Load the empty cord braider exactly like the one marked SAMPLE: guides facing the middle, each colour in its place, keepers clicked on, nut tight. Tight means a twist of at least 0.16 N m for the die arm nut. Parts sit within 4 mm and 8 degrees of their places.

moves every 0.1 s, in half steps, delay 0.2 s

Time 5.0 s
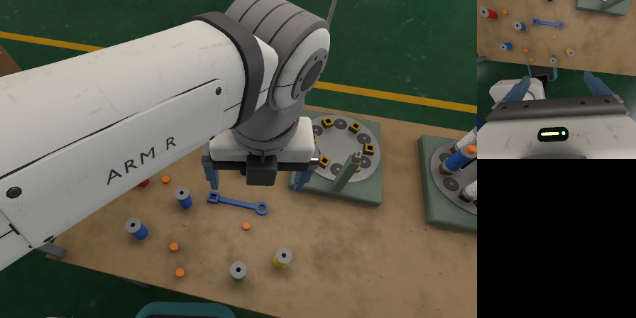C559 R504594300500600500600500498110e442522232

hold
R500494500
R500480500e500482500
R500464500e500464500
R500452500e500456500
R500450500e499458499
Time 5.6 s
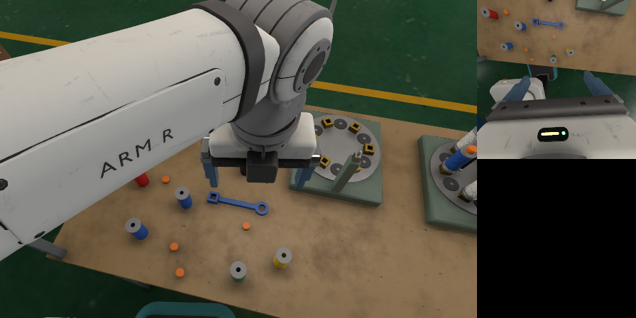C559 R504591300500600500600500498110e442520232

R500454500e500458500
R500458500e500458500
R500464500e501458501
R500478500e501464501
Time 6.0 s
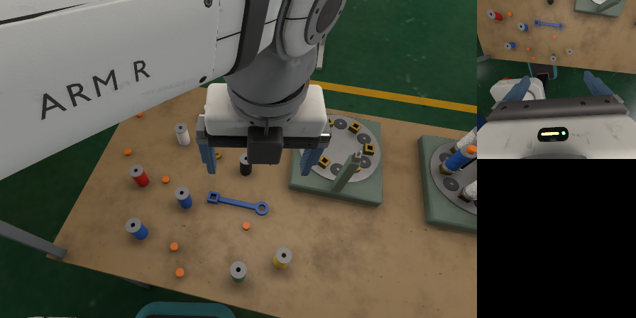C559 R504581300500600500600500498110e442511232

hold
hold
hold
hold
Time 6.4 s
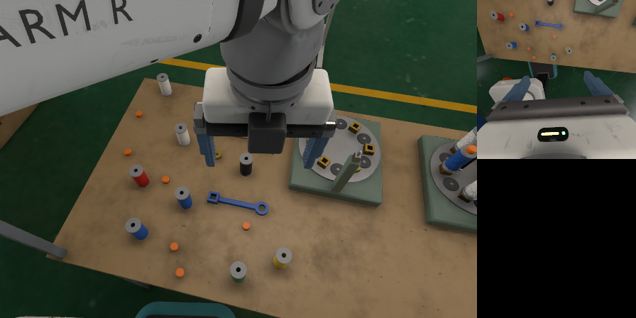C559 R504577300500600500600500498110e442504232

hold
B497500496
B490500484
B480501465
B471501445
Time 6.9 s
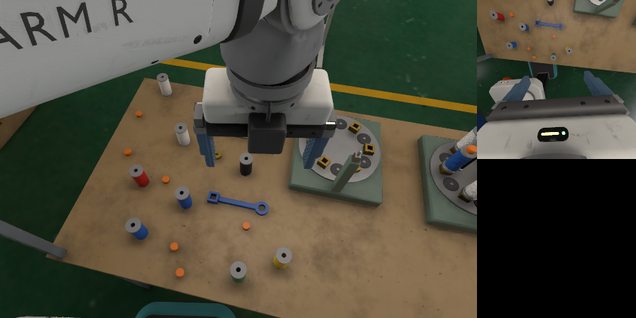C559 R504577300500600500600500498110e442504232

R500498494 B464501429
R503500497 B460502416
B460502408
B464502409
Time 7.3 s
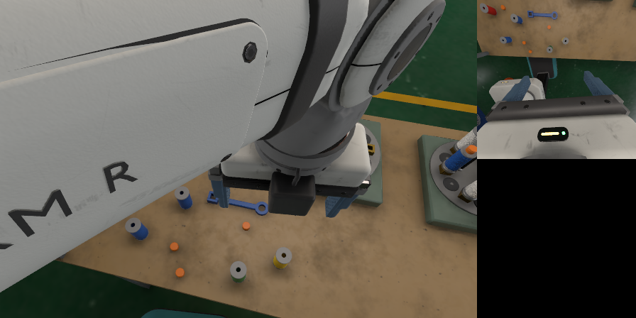C559 R509577286500600500600500491110e442504220

B470503416
B477505435
B490505458
R500500506 B501505478
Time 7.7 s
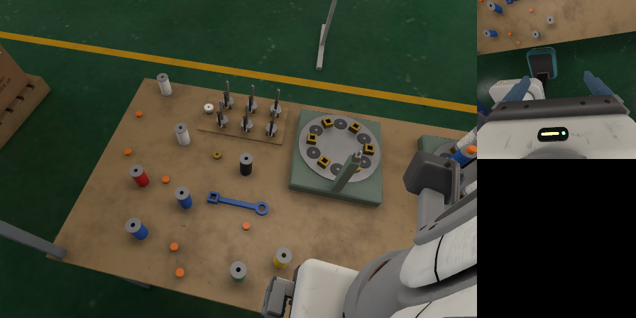C559 R522577252499600500596501471110e443504204

R505504512 B508507490
B516507492
R497498500 B524507492
B531506490
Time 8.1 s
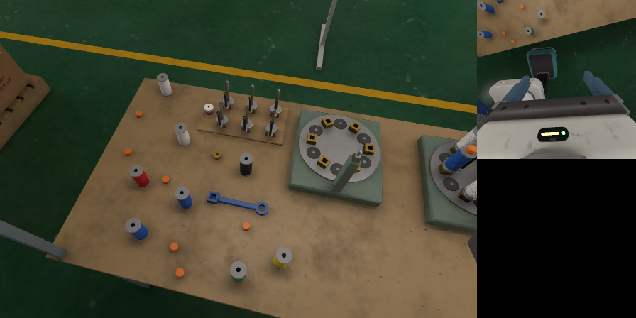C559 R526577246499600500594501465110e445504202

B537505486
B542505485
B546504485
B549503485
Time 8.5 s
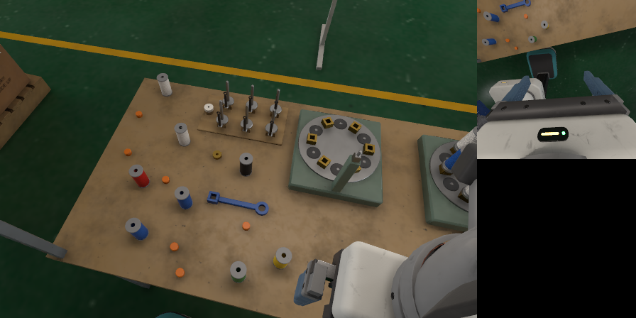C559 R529577259500600500594500467110e449504214

B551503485
B552502485
B551502485
B548501485
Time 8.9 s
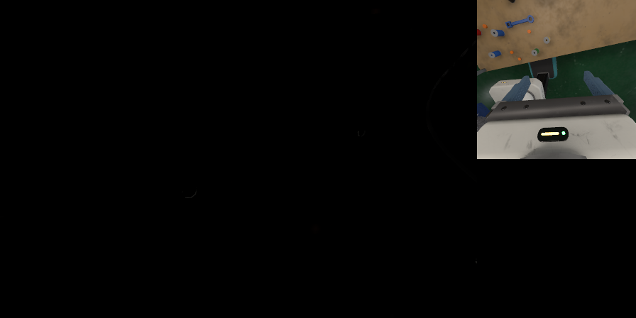C559 R536577279500600500594500467110e456504234

B544501486
B540500486
B534500486
B527500486
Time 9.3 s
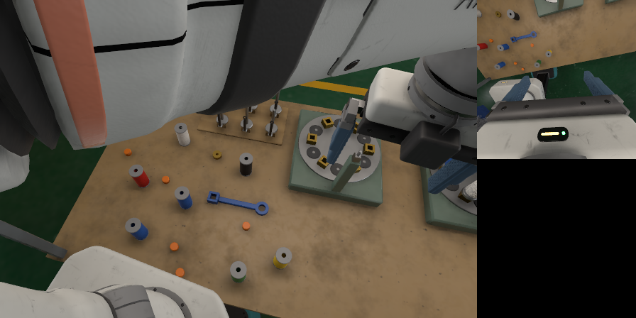C559 R543577299500600500594500467110e462504254

B520500486
B513500486
hold
hold
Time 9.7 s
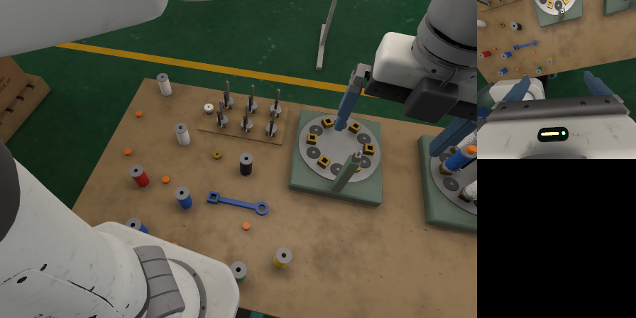C559 R547577310500600500594500467110e467504265

R497498494
hold
hold
hold
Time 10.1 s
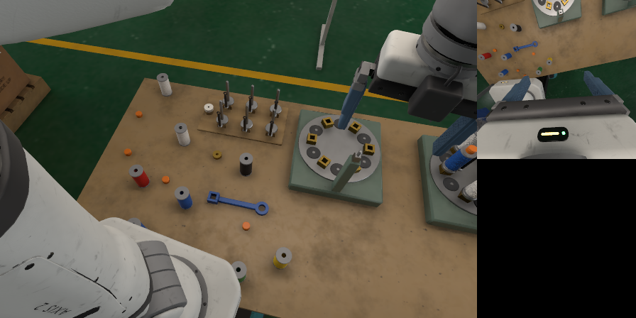C559 R548577310500600500594500465110e467504266

hold
hold
hold
R497488511 B500500500
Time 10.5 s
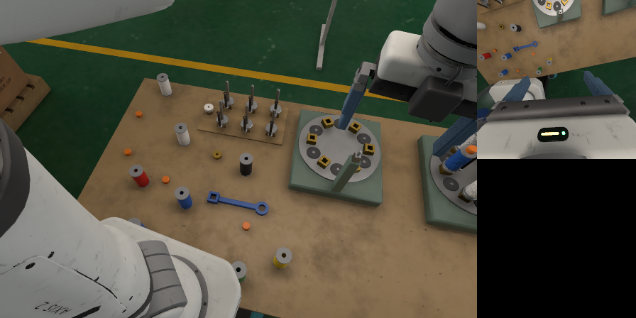C559 R548577310500600500594500465110e467504266

R493478525500498500500
R488488549500496500500
R483510567500496500500
R480542583500494500500
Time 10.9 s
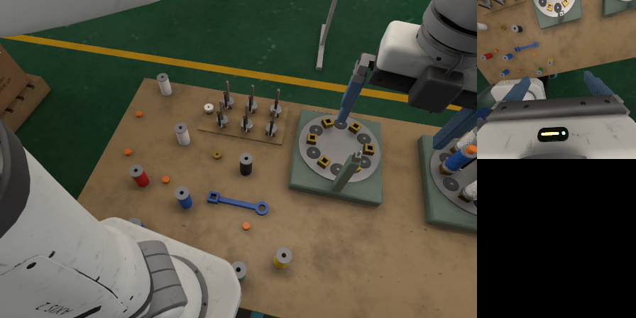C559 R547575312500600500594500465110e467504266

R477570588500494500460
R477590591501494501460
R477600591501494501460
R476602592501494499460
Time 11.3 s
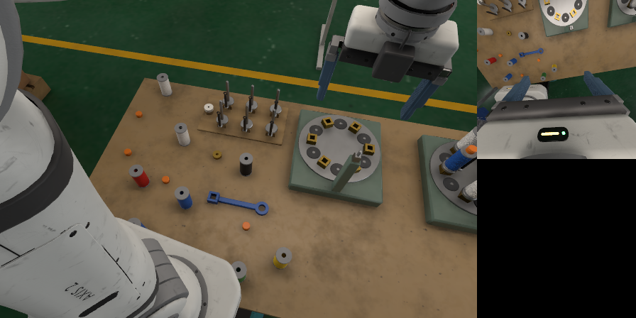C559 R543583329500600499595500469110e472505272

R476602592501494499460
R476602592503494500460
R477604591501494501460
R477602591501492501460
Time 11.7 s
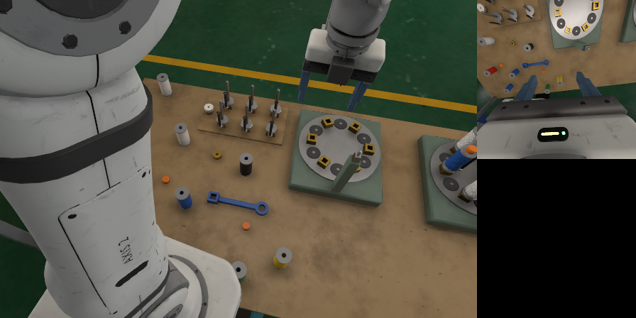C559 R538604348500600499596500473075e482508285

R476602592501492499466
R476602592501494499500
R477602591503494500500
R479604592503494500500
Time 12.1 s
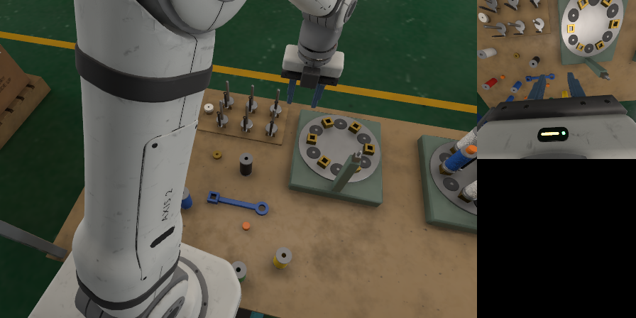C559 R532626368500600499598500478039e490516304

R479602590503494500500
R479598581500496500500
R483592567500496500500
R489570545
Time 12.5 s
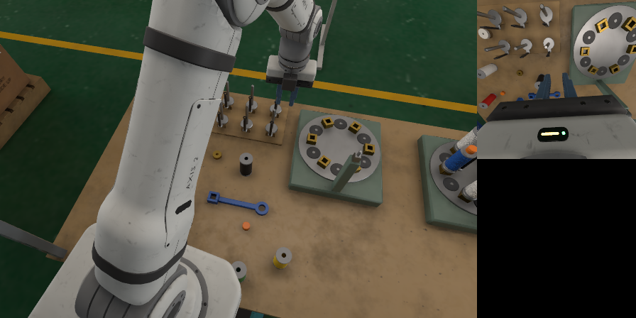C559 R527648388500600499598500483023e495530324

R495544524503498500500
R500518508
R500506500
hold
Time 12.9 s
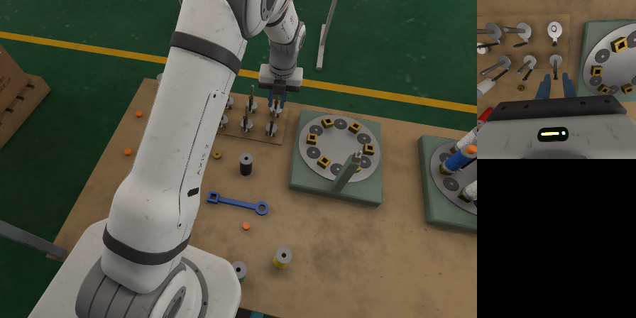C559 R524663398499600499599500485023e497542336

hold
R499514499
R496532498
R497548500
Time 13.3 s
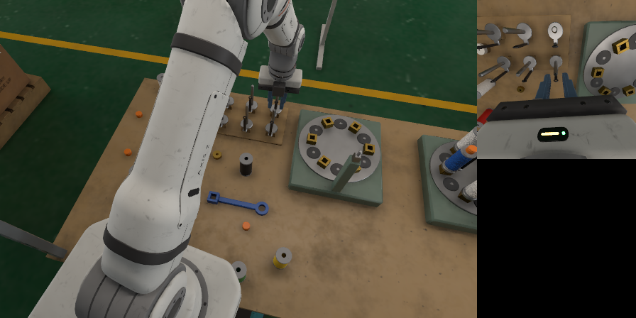C559 R524664398499600500599500485023e497542336

R500554500
R500542500
R500524500
R499508499
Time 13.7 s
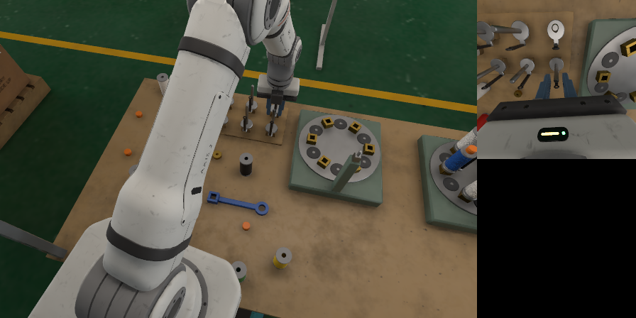C559 R524673398499600499599500485023e498547339

hold
R500500500
R500500500500500500477
hold
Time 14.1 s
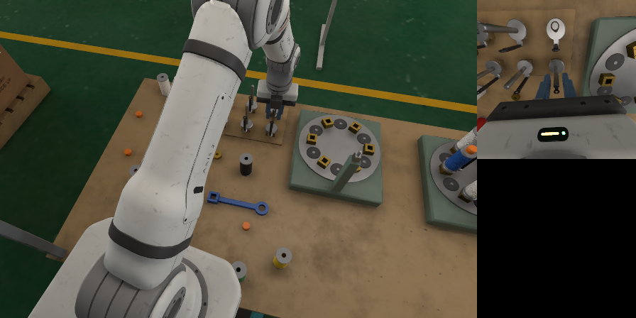C559 R524677398499600500599500485023e499549341

hold
hold
hold
hold
hold
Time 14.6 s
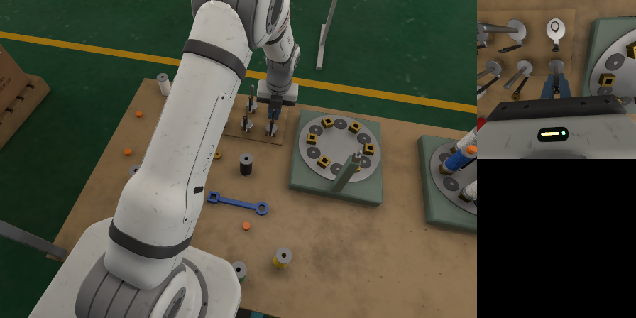C559 R524677398499600500599500485010e499549341

hold
R500478500
R500454500
R501424499
R506412497500502500500
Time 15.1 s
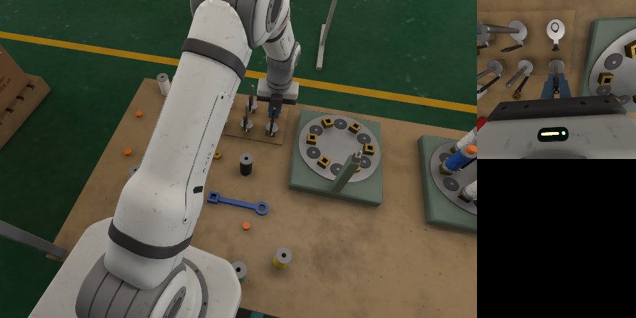C559 R524675398499600499599500485009e498548340

R523428493500514500500
R545456487500528500500
R575480475500546500500
R599494467500562500500
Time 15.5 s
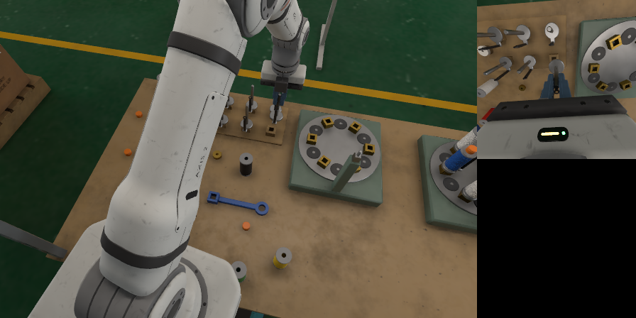C559 R527658397500600500598500478009e497540334

R612500463500570500500
R617500462500572500500
R619498462499572499500
R619500462499572499500
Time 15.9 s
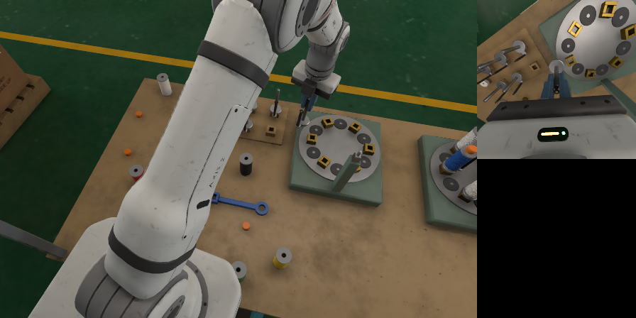C559 R549657390499600500577501437009e506541329

R618500460500574497500
R617500462501574499500
R614498462501570499500
R606500466500566500500
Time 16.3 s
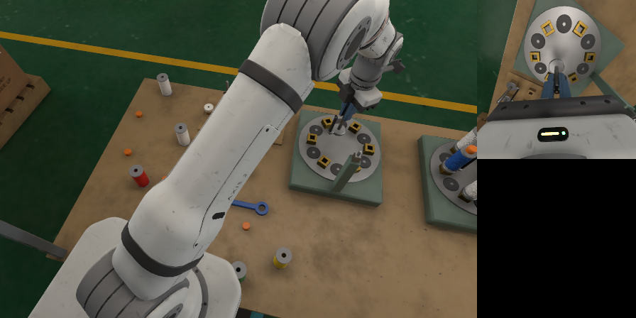C559 R571657383499600500539500408009e519547325

R583506473499552499500
R558512480499536499500
R529514490500520500500
R510516496
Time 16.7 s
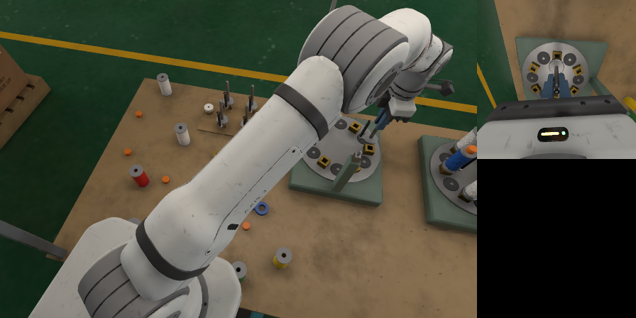C559 R593658376499600500492500400009e531557321

R503510500
hold
hold
hold
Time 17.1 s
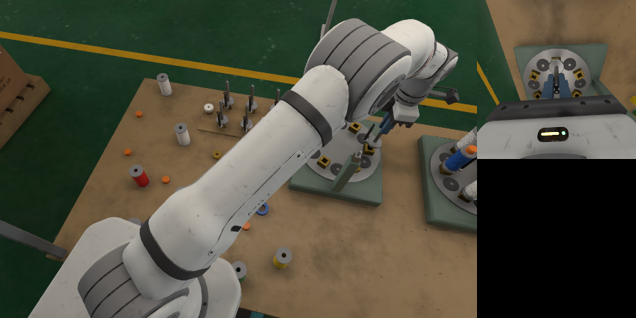C559 R597661375499600500484500401009e534560321

R499502501
R499508501
R499520499
R499530499
R500528500
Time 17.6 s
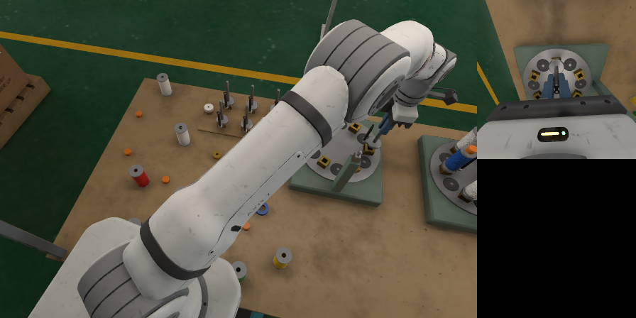C559 R597662375499600500484500401009e534561322

R500520500
R500510500
hold
hold
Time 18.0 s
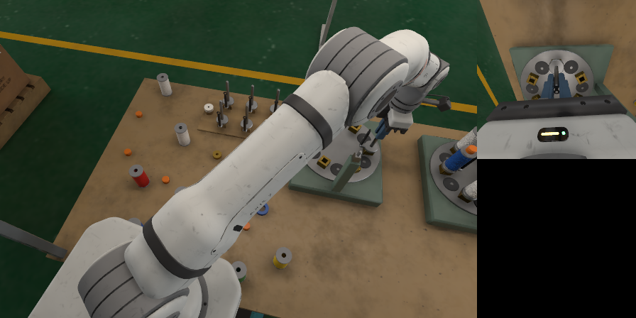C559 R597668375499600500484500401009e535564322

R500502500500500500514
hold
hold
hold
hold
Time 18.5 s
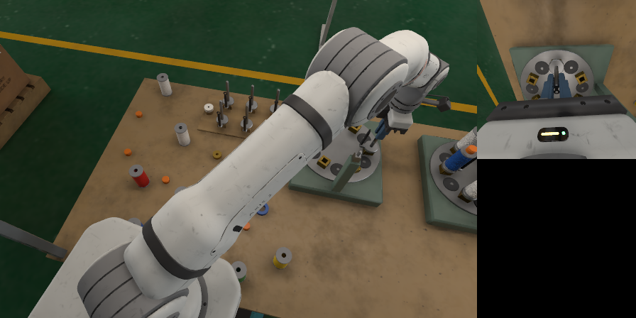C559 R597668375499600500484500401014e535564322

R499498499
hold
hold
R500478500
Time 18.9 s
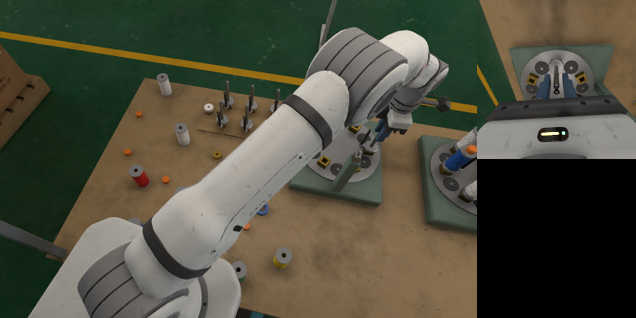C559 R597668375499600500484500401023e535564322

R500456500
R500440500
R496442501
R481462512500492500500
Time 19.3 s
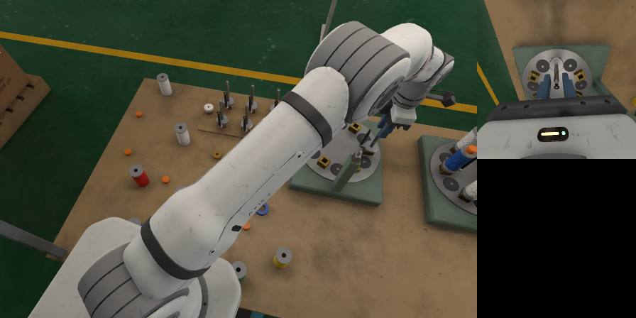C559 R597662375499600500484500401023e534562322

R462486524500484500500
R437500541500474500500
R418500553500464500500
R406498561500458500500
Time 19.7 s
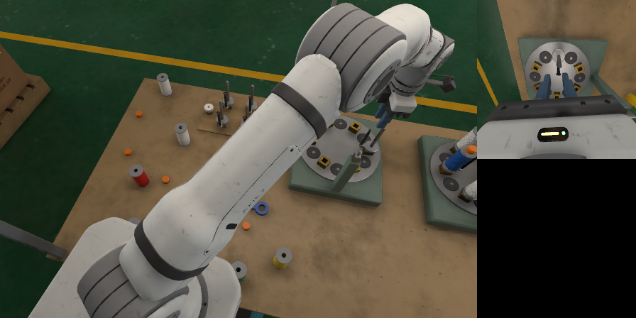C559 R591655378499600500492500400023e530556322

R402498562500458500500
R402500562500458500500
R402500562500458500500
R402500565500456500500
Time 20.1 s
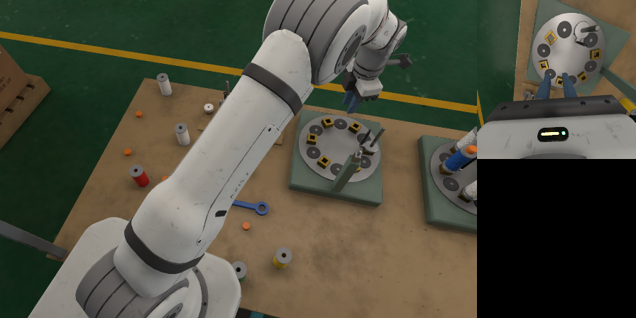C559 R571655391500600500522500403023e521551328

R402500565500456500500
R402502562499458501500
R404504560499458501500
R409522558501460501500
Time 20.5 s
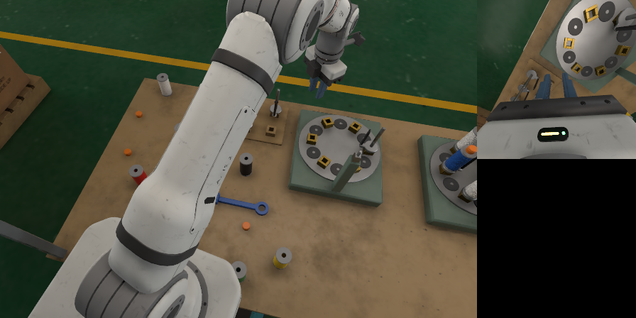C559 R550655405500600500552499415023e510550335

R418538553501464501500
R440540538500474500500
R462532524500484500500
R483518510
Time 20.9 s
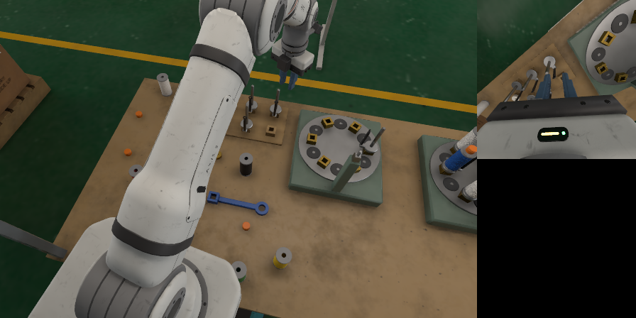C559 R531661417500600499574499433023e500554343

hold
hold
hold
hold
R500514500
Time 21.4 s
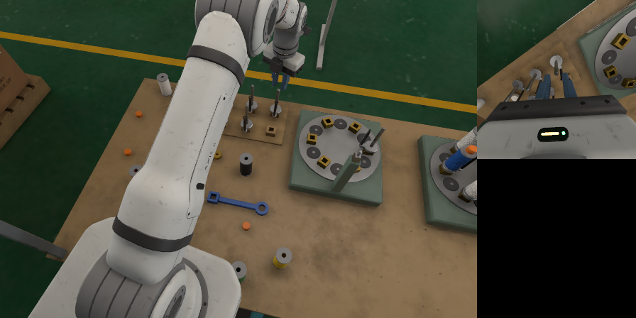C559 R528664419500600499577500436023e498557346

R500532500
R500548500
R500554500
R500542500
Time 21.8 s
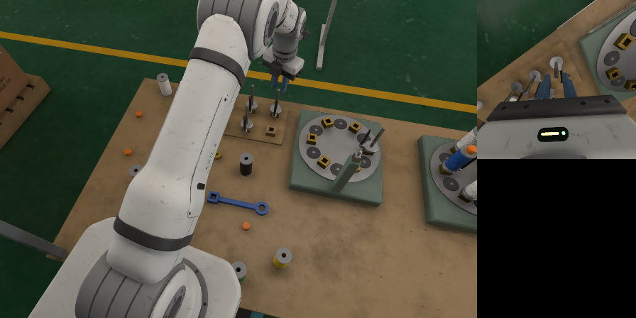C559 R528669419500600499577500436023e499559347

R500524497
R500508497
hold
R500500500
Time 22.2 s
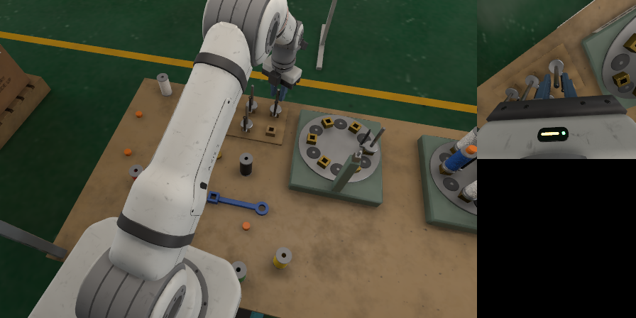C559 R528676419500600499577500436023e500564349

R500500500500500500477
hold
hold
hold
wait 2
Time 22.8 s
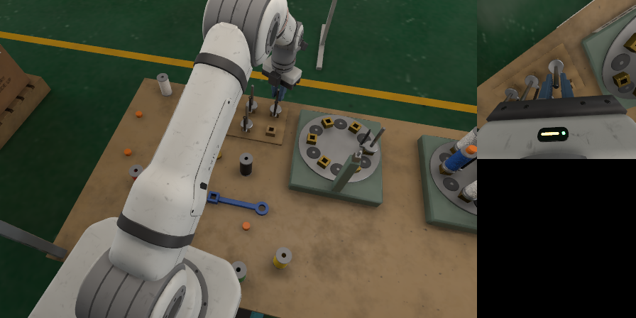C559 R528677419500600499577500436011e500564349

hold
hold
R500484500
R500468500
R500448500
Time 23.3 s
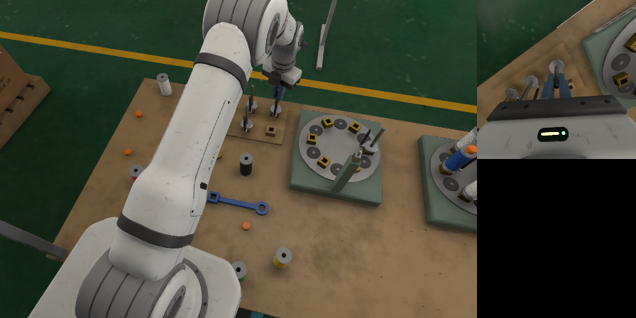C559 R528677419500600499577500436009e500564349

R502436496500504500500
R512430486500516500500
R524436473500532500500
R540456455500554500500
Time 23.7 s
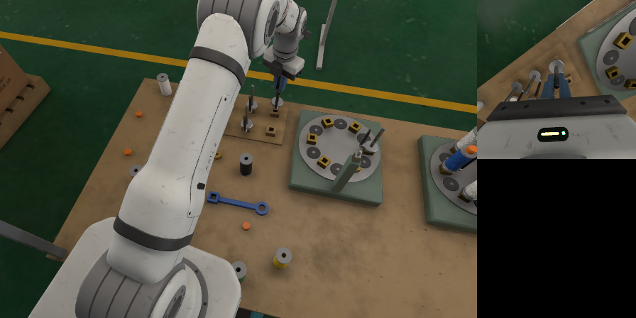C559 R529665418500600500575500434009e499558346

R552476442500574500500
R560490432500584500500
R562496428500586500500
R562498428500586500500
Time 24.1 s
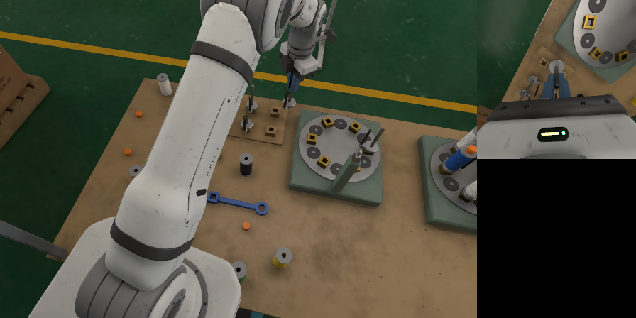C559 R538657408500600500539500408009e502549339

R561500431500588500500
R561498431500588500500
R563498429500588500500
R563498429500588500500
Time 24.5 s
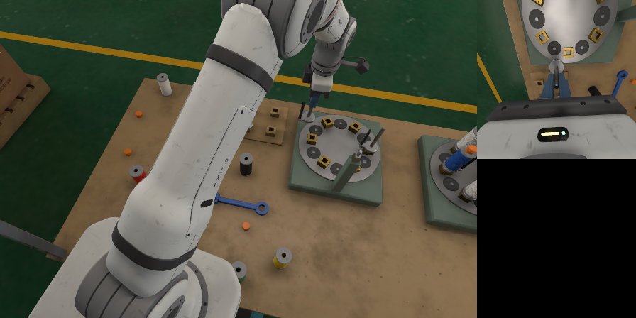C559 R552657393500600500475500403009e509544331

R563500429499586499500
R562500428499586499500
R560498429500588500500
R561498431500588500500
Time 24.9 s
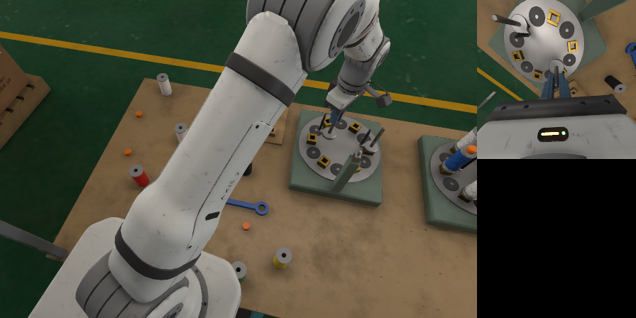C559 R565657378500600500421500438009e516542323

R560500432500584500500
R551506443499570499500
R538512455499554499500
R521516476500532500500
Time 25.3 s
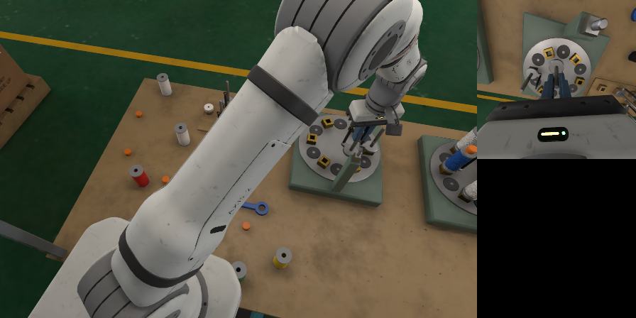C559 R578657363499600500400499497009e522541316

R509516489500514500500
R503510497
hold
R500498500500500500500
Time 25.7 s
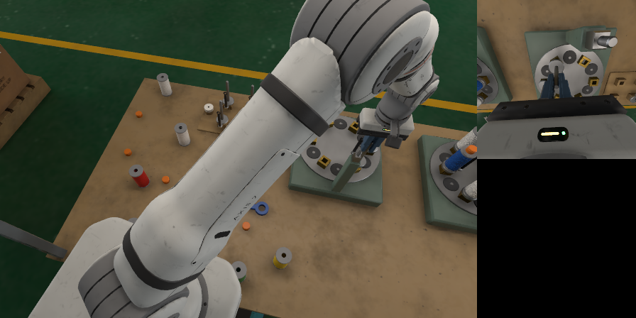C559 R582661358500600500402500518009e526543313

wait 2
R500502500
R500508503
R500520503
R500530500
